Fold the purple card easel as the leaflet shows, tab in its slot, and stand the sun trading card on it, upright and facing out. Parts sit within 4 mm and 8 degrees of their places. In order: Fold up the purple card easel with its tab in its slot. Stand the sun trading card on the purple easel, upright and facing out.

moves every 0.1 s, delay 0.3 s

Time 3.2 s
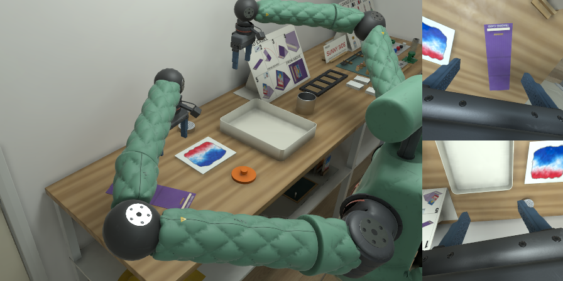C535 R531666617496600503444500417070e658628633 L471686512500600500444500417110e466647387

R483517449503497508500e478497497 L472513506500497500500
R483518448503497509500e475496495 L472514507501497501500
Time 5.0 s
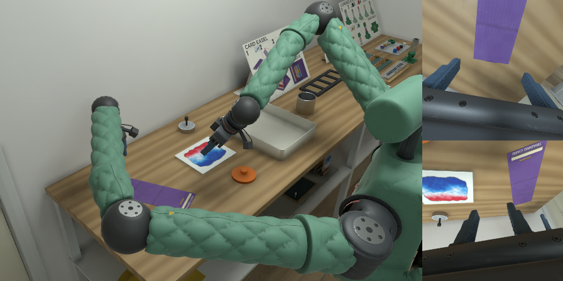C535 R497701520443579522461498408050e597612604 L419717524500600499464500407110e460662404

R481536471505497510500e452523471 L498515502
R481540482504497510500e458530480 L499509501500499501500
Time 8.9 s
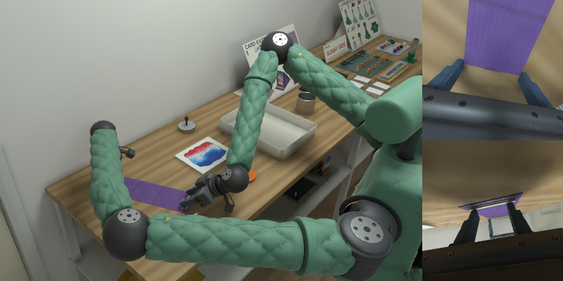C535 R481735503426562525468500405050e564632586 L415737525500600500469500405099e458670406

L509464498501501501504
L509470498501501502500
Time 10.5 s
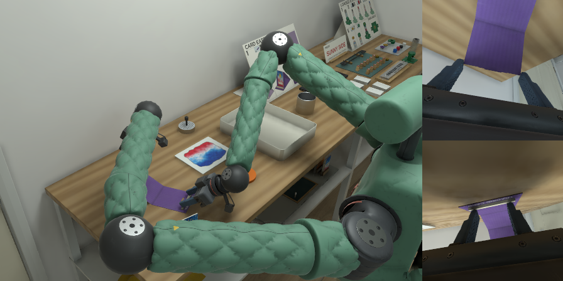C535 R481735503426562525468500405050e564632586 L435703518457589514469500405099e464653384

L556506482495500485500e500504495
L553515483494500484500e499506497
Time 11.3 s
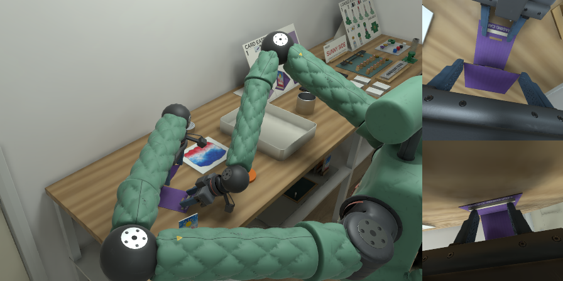C535 R481735503426562525468500405050e564632586 L476714504498600501468500405099e465657379

L499530501496500490500e495516511
L497522502e496511509
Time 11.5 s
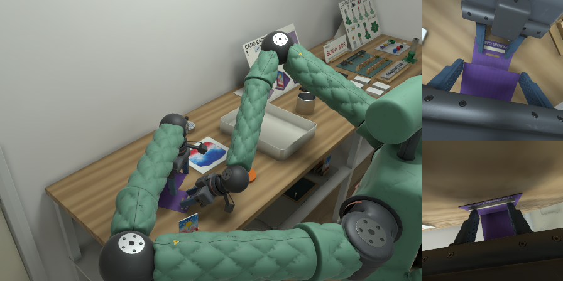C535 R481735503426562525468500405050e564632586 L478722503510599497468501405100e463662380

L498511501e498506507
L500503501499500500500e498505505
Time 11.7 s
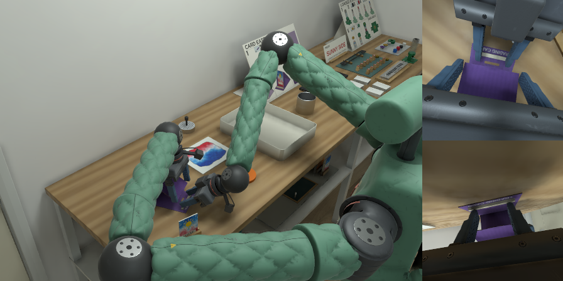C535 R481735503426562525468500405050e564632586 L479728503517598495468501405100e463664381

Le499502505
hold
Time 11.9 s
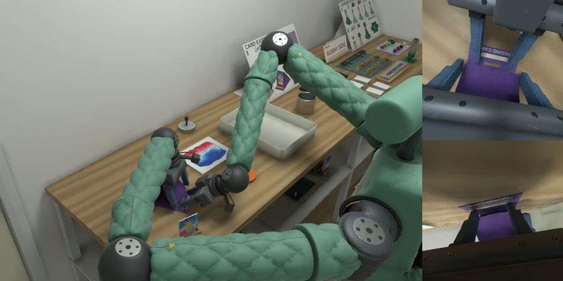C535 R481735503426562525468500405050e564632586 L478732504520598494468501405100e462666382

hold
L504502499
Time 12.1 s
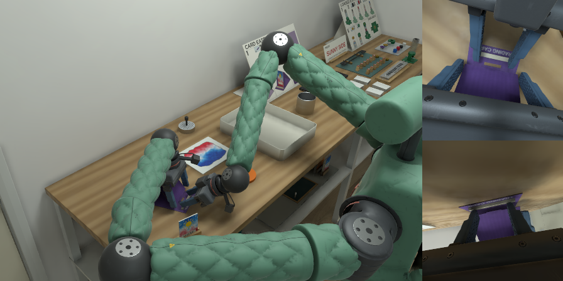C535 R481735503426562525468500405050e564632586 L478732504520598494468501405099e462667382

L506506499
L505507499
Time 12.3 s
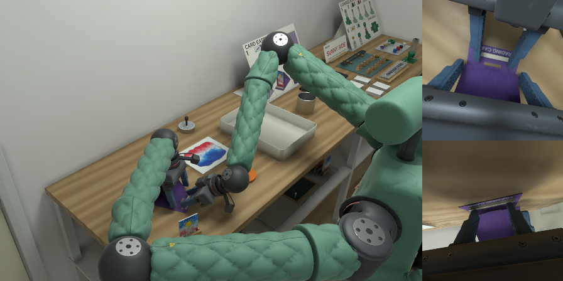C535 R481735503426562525468500405050e564632586 L478732504520598494468501405099e462666382

L503505500
L502503500
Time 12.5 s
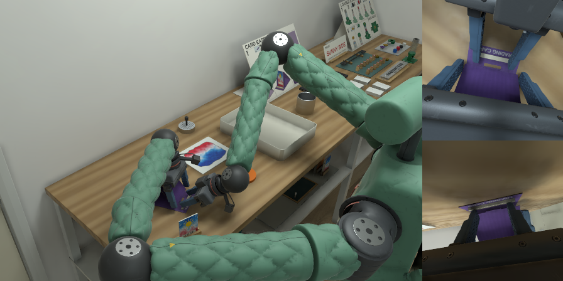C535 R481735503426562525468500405050e564632586 L479734503520598494468500405099e462667382

hold
hold
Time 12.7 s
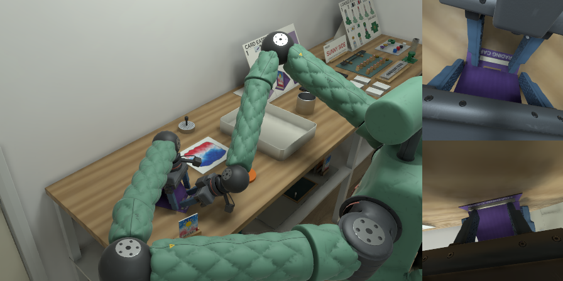C535 R481735503426562525468500405050e564632586 L479735503520598494468500405099e462667382

R508496498
R517488496
R526477494
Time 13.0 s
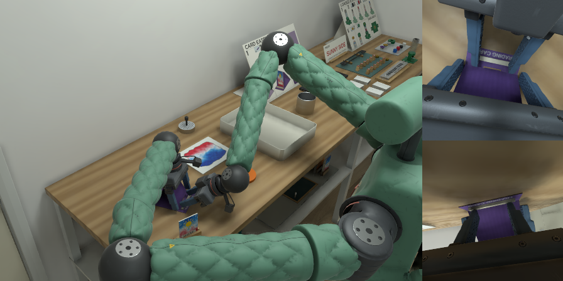C535 R481735503426562525468500405050e564632586 L479735503520598494468500405099e462667382

R535468494e515477503
R541467501e522475509
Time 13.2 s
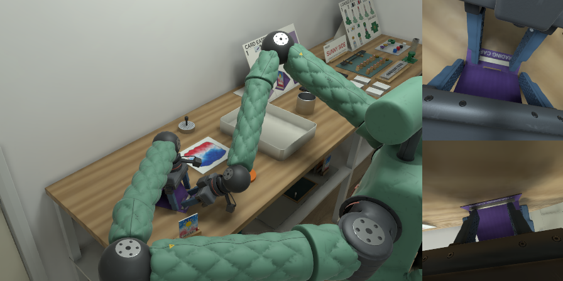C535 R484733502426563525468500405050e565630587 L479735503520598493468500405099e462667382

R543470511e529477516
R542476519 L502499500
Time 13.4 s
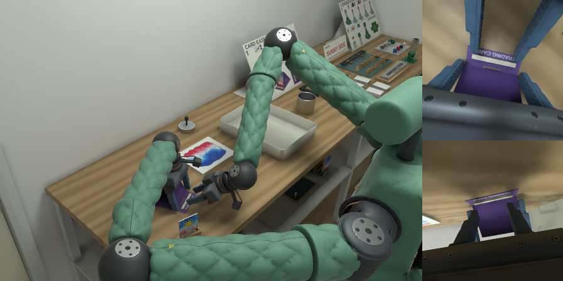C535 R491727501426563525468500405050e568625587 L479735503520598493468500405099e462667382

R539480522 L502497500
R531485519 L501496500
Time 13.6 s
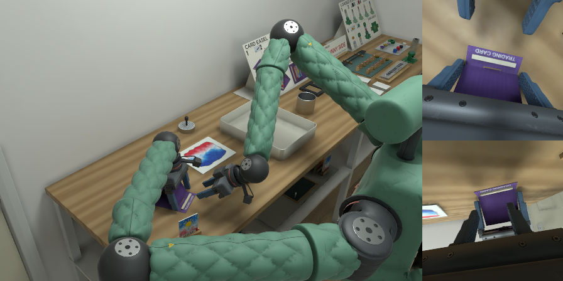C535 R500721502426563525468500405050e575619590 L479735503520598493468500405099e462667382

R521489513 L501494500
R511494506
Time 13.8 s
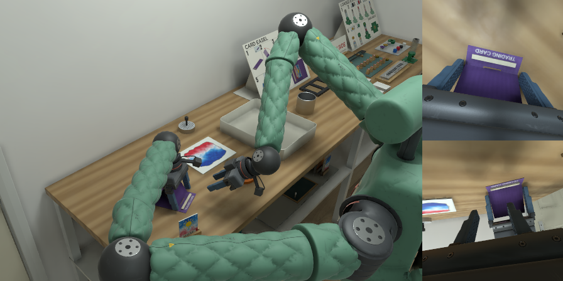C535 R508717507426563525468500405050e582616595 L479735503520598493468500405099e462667382

hold
hold
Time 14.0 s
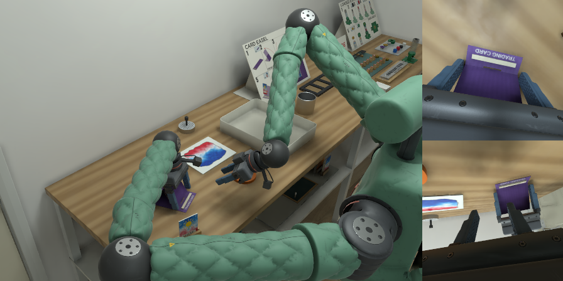C535 R513714510426563524468500405050e587615598 L479734503520598493468500405099e462667382

hold
L501500501
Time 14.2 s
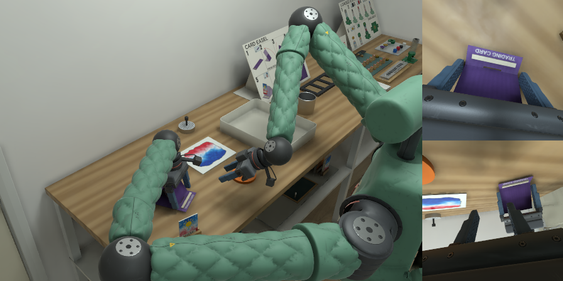C535 R514714510426563525468500405050e588614599 L479734503520598493468500405099e462667382

L501501501
L501502500
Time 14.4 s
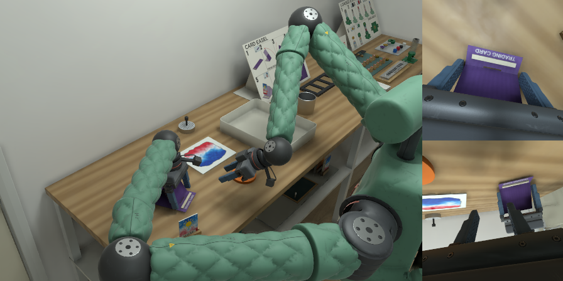C535 R513714510426563525468500405050e588614599 L479734503520598493468500405099e462667382

L502502500
hold
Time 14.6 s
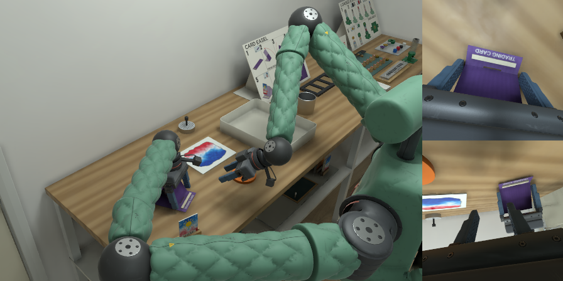C535 R513714511426563525468500405050e588614599 L479734503520598493468500405099e462667382

hold
hold
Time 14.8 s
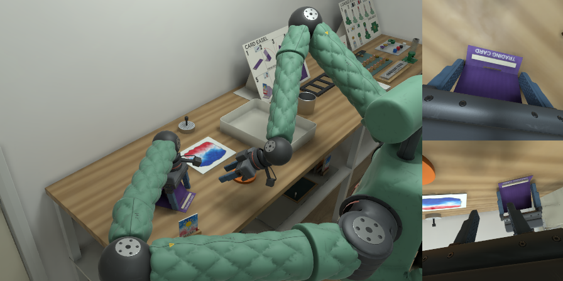C535 R513714511426563525468500405050e588614599 L479735503520598493468500405099e462667382

L501499500
L501499500500500500511
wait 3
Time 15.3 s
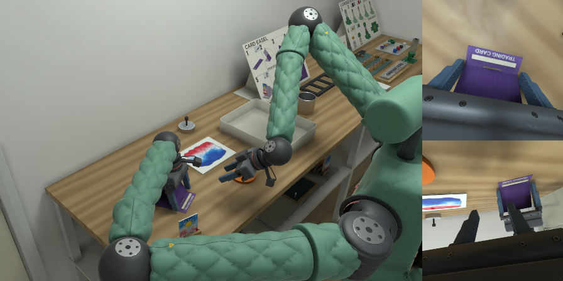C535 R513714511426563525468500405050e588614599 L479735503520598493468500405099e462667382

hold
hold
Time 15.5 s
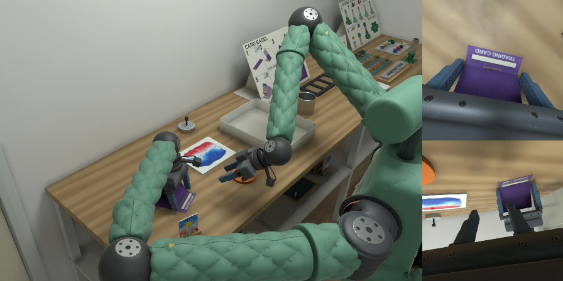C535 R513714511426563525468500405050e588614599 L479735503520598493468500405110e462667382

L502493500501501501500
L504482499502504503500
L506467498504508505500
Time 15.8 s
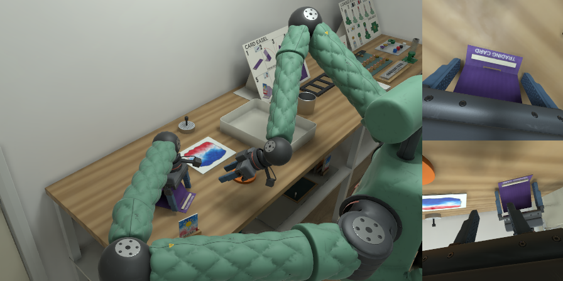C535 R513714511426563525468500405050e588614599 L479735503520598493468500405110e462667382

L508453498505512507500
L509448492506514509500e507481487
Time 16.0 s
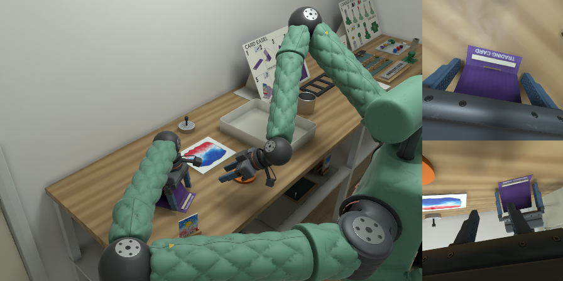C535 R513714511426563525468500405050e588614599 L479732503518598494465501406110e462666381

L511452482507516509500e510484476
R501498500 L511464468507516509500
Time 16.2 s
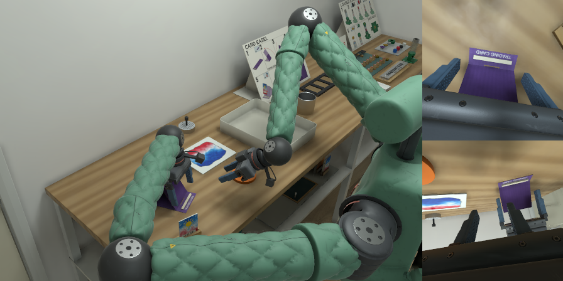C535 R513714510426563525468500405050e588614599 L481723503513599497458502409110e463663379

L510476455507516509500
L509486448506515509500
